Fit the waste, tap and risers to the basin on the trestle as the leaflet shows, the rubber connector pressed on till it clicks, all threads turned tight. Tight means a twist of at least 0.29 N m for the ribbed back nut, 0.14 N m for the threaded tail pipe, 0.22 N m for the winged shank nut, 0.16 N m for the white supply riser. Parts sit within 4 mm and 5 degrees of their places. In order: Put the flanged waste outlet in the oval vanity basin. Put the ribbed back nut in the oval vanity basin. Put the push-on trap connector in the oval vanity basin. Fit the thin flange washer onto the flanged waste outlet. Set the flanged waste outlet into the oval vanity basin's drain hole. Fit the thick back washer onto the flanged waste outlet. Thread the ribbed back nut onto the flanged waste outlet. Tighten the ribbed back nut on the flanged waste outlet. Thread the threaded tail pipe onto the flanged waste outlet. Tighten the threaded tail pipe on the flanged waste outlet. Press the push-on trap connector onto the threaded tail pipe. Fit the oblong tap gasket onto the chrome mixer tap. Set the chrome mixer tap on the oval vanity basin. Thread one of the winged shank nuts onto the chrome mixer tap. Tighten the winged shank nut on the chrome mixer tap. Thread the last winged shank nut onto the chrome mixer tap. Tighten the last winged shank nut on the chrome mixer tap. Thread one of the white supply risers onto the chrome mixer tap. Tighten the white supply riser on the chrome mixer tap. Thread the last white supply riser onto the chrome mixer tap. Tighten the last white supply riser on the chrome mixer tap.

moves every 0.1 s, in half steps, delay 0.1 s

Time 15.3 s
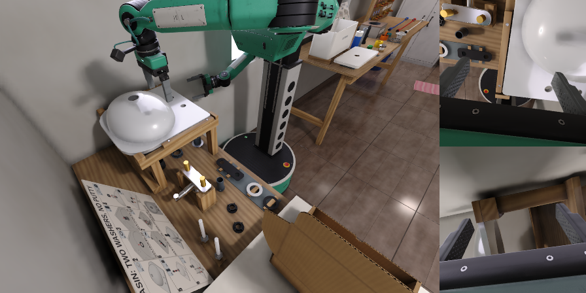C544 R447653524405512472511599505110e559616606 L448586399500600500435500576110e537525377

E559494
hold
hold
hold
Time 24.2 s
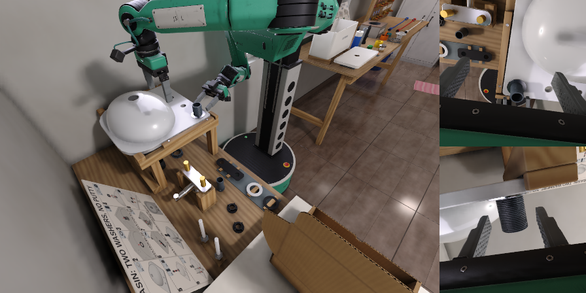C544 R475625438440528425578500438060e529645561 L448587399500600500435500576110e538525377

R552552567500516497500
R530578565500516500500
R514592565500514503500
R507596563502512504500
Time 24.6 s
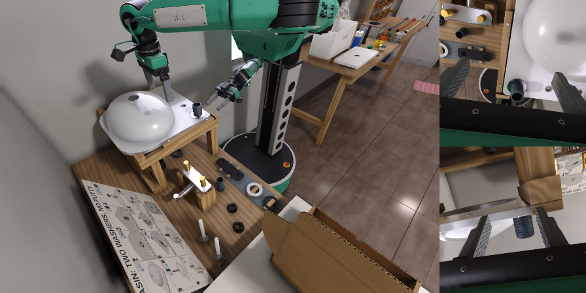C544 R485639453432529432570498429060e549636577 L448586399500600500435500576110e538525377

R500598559503510506500
R488598549503510503500
R463594523504508498500
R440588494506506497500
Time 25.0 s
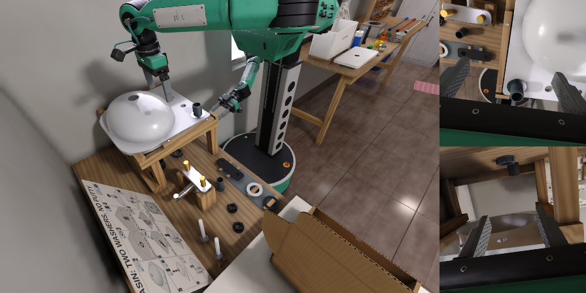C544 R483661464426528439564502423060e551632587 L448586399500600500435500576110e538525377

R428574466507502495500
R421558450507498493500
R421544441505496491500
R422536434504496490500e428536431
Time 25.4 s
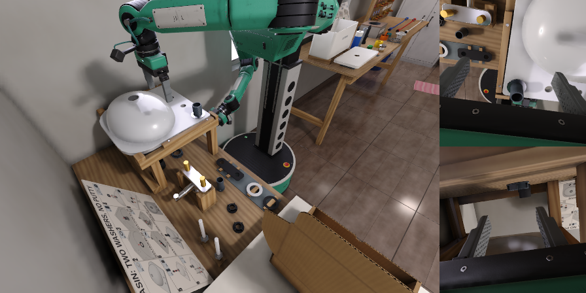C544 R466676455427533440564503423060e541639576 L448587399500600500435500576110e537525377

R423530433504496490500e415534433
R426524435505494491500
R438518443505494491500
R453512454504496493500
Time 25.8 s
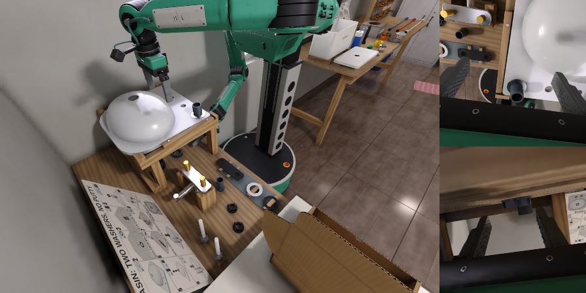C544 R449682440432540439567501426060e524646561 L448587399500600500435500576110e538525377

R476506476
R494500495
hold
hold
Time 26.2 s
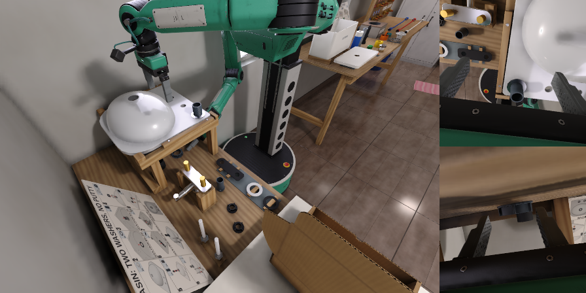C544 R444684435433543439568500426060e516648555 L448586399500600500435500576110e538525377

hold
hold
R488502486500500500516
R475504471
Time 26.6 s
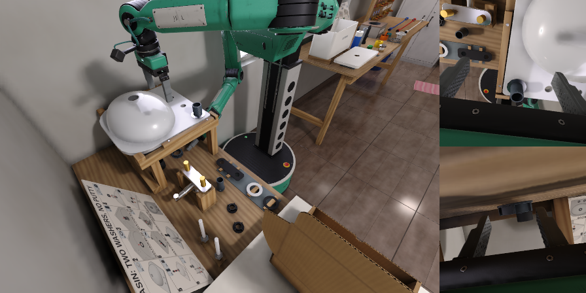C544 R444684435434543439568500427060e516648555 L448586399500600500435500576110e538525377

R467506465
R465506465
R468506470
R476504478
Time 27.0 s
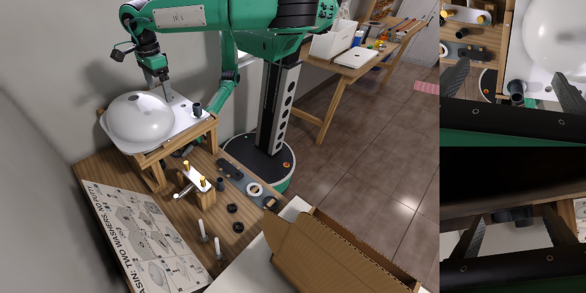C544 R437685427433543439568500426076e510648547 L448587399500600500435500576110e538525377

R488500489
hold
hold
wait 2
R499498501500500500466
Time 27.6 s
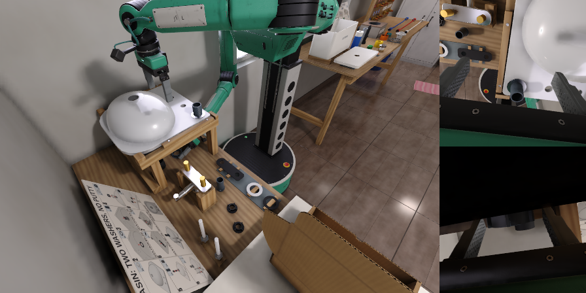C544 R434686424433543439568500426076e507648543 L448586399500600500435500576110e538525377

hold
R501498501
hold
R515496516
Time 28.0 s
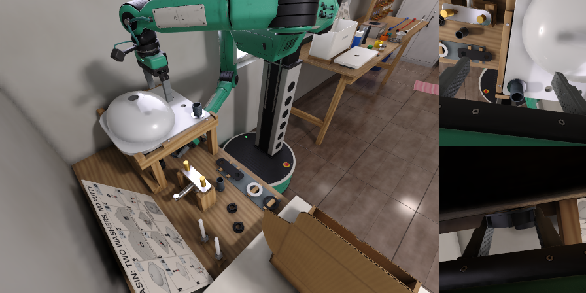C544 R434686424433542439568500426052e507648543 L448586399500600500435500576110e538525377

R536482544499500501500
R551474569496502502500
R562480587493502505500
R566490593493502507500e574488585
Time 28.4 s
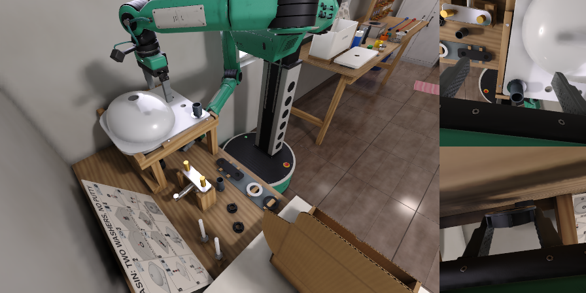C544 R440683433433542438568500426052e514648553 L448587399500600500435500576110e538525377

R564498596493502507500e577480582
R562496595492502506500
R562484592493502505500
R560460585493502505500
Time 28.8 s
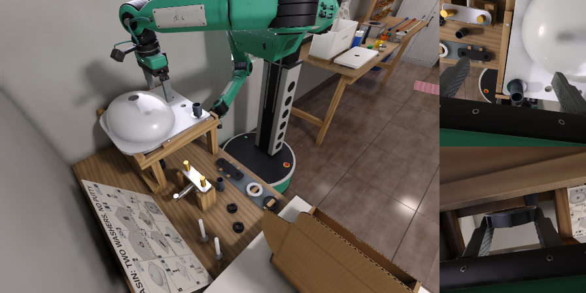C544 R455682453431535437567498426052e531644572 L448586399500600500435500576110e538525377

R555434573493502505500
R546414556496502504500
R534398537497502503500
R523390519
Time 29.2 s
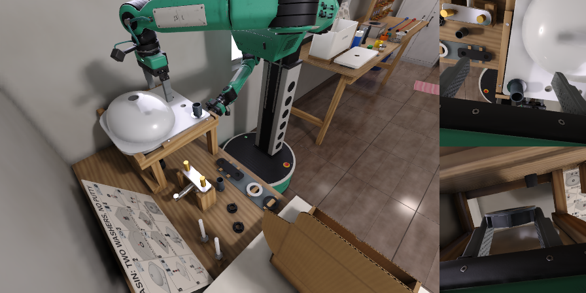C544 R468666471429531437566497425052e545634588 L448586400500600500435500576110e538525377

R516386509499502501500
R507386498500502500500
R497386486501502499500
R479398470504504496500
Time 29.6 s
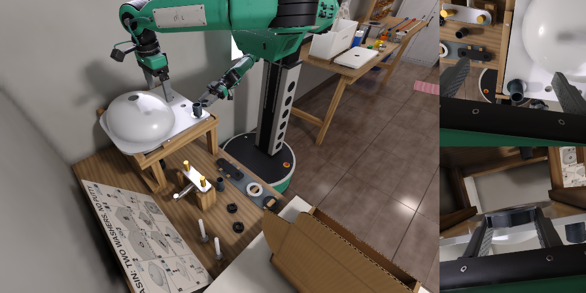C544 R471641471429531437565497424052e546632593 L448586399500600500435500576110e538525377

R460418452508504494500
R444442437510502493500
R433466431510502493500
R436488436508502494500
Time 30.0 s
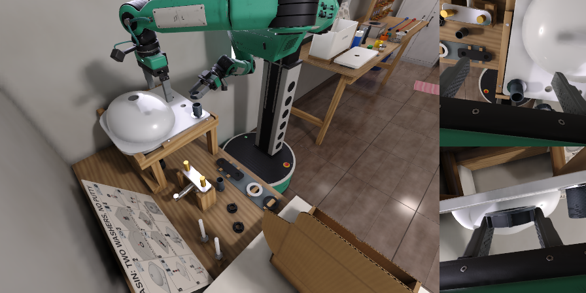C544 R461625459429539441564499423052e536642573 L448587399500600500435500576110e537525377

R447508448506502497500
R466514469
R487506491500500500500
R499500501
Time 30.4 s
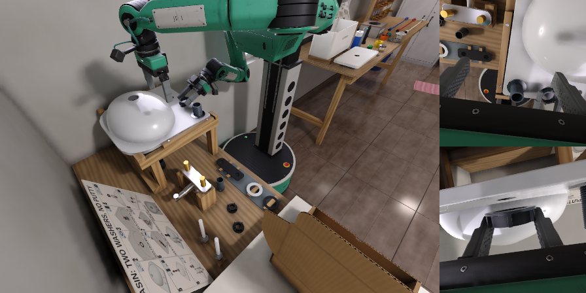C544 R451627449429542443563501422052e526646556 L448587399500600500435500576110e538525377

hold
hold
R501504501
R501510501
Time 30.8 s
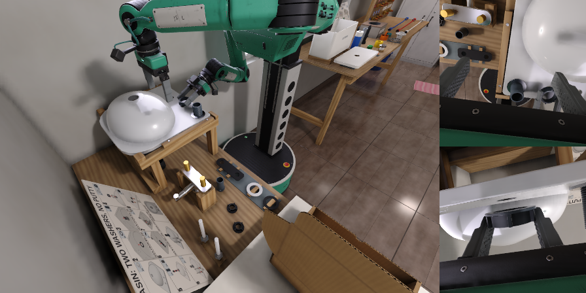C544 R451627449430542443563500422052e525646556 L448586399500600500435500576110e538525377

R501514501
R501512501
R500508503
hold
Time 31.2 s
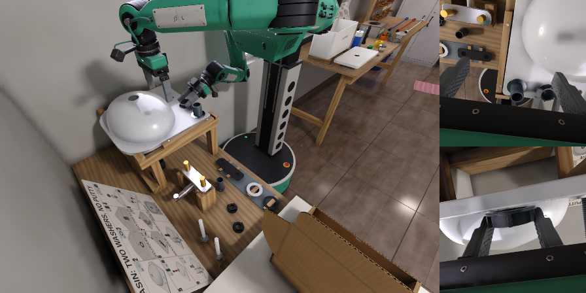C544 R451629449429542443563500422052e526646557 L448586399500600500435500576110e538525377

hold
R501500501501500499513
hold
hold
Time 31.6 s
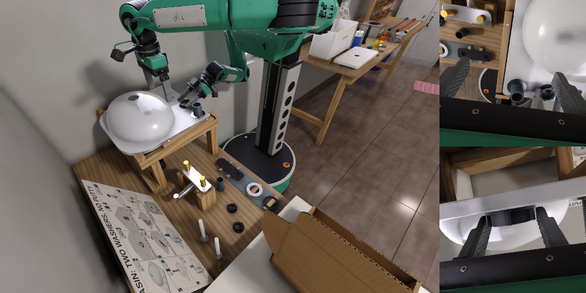C544 R451630449430542443563500422066e526646557 L448587399500600500435500576110e538525377

hold
R507498507
R532492524
R561490543500502500500
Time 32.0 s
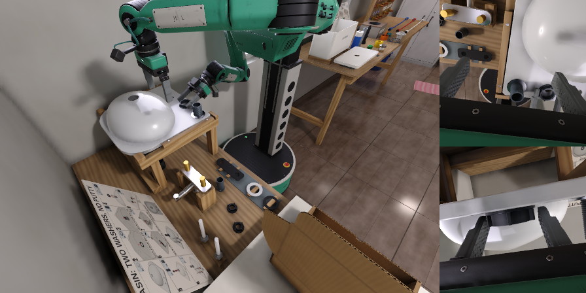C544 R452629450430543443563500422065e526646558 L448587399500600500435500576110e538525377

R584504545503504497500
R593526534504506496500
R579558521498506496500
R554586512491504495500
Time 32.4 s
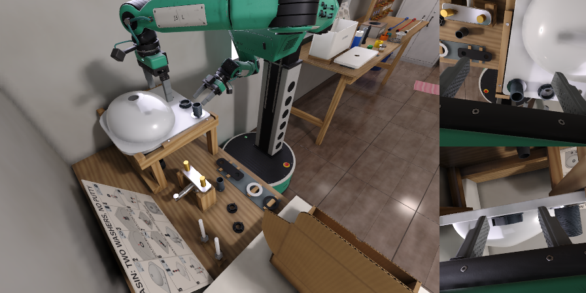C544 R470633458429545446560500420065e542641568 L448586400500600500435500576110e538525377

R533602511484500494500
R518606513479496494500
R505608513476494494500
R493604505476494494500
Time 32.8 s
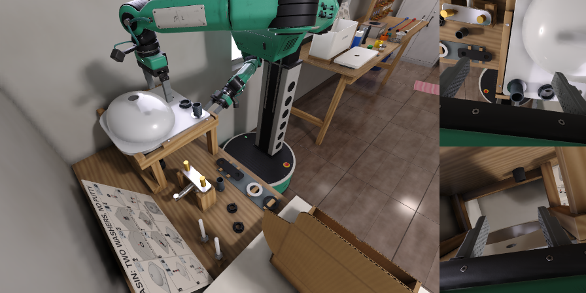C544 R476653460430542442560489421065e547636580 L448587399500600500435500576110e538525377

R469592480483494498500
R446574456490494502500
R431554439496494504500
R425536431502496507500
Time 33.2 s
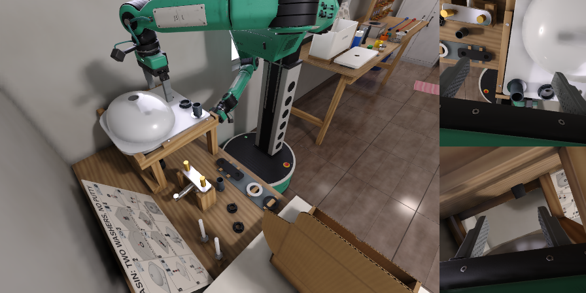C544 R467675454434534433563478426065e541639578 L448586399500600500435500576110e538525377

R422522428506496508500
R422514425507498510500e412528427
R422510426509498508500e413520423
R422506423510498509500e420512419
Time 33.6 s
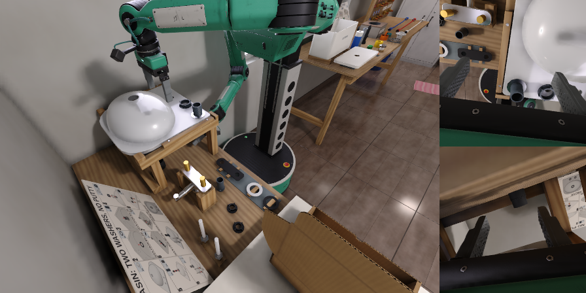C544 R449680437433531433566486427065e525646561 L448586399500600500435500576110e538525377

R425500425510498509500
R429498429510498509500
R438498440510498509500
R453496454507500507500
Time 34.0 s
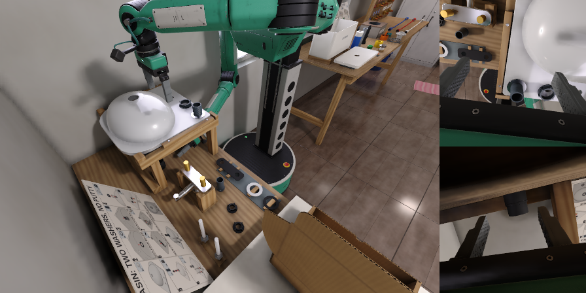C544 R432681420431531435568497427065e509648543 L448587399500600500435500576110e538525377

R476496476506500503500
R494496495
hold
R501498501
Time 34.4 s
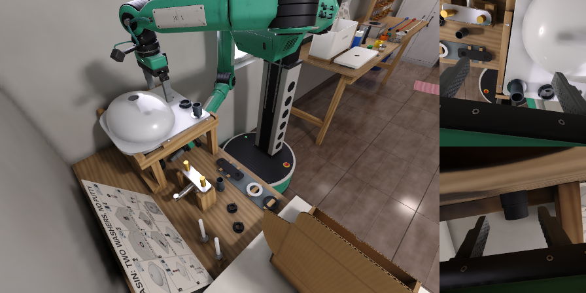C544 R427680415431532436568501427065e503646536 L448586399500600500435500576110e538525377

R499500499500500500497
R488502486
R476504473
R467506465
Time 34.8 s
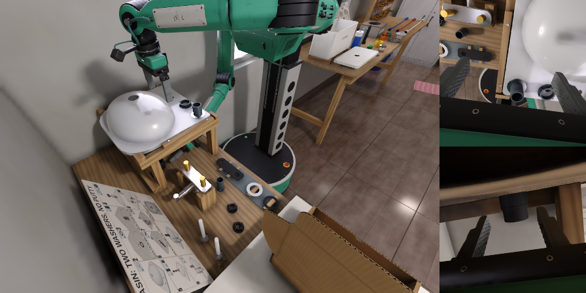C544 R426681413431532436568501427062e502646534 L448586399500600500435500576110e538525377

R465510465
R469508472
R476506478
R488504489499500499500
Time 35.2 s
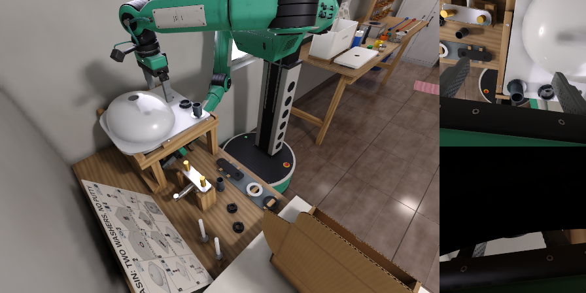C544 R418683406430532436568501427062e496643525 L448587399500600500435500576110e538525377

hold
hold
hold
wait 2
R500496503500500500472
